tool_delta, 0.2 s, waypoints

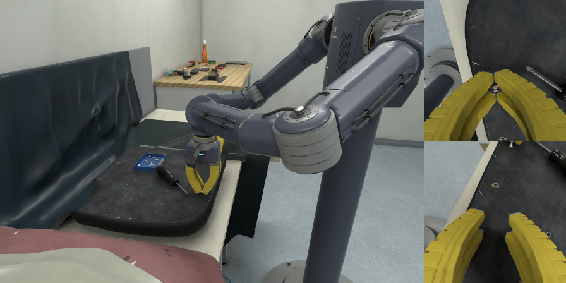R -3 468 954, 1 64 -77, -100 -2 -4, 31. L -23 474 738, -2 100 -5, -98 -1 20, 0. Camera 563, 0 39 92, 100 -1 0

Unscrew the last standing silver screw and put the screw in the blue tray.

R496499504501500501499 L498491504504501440501
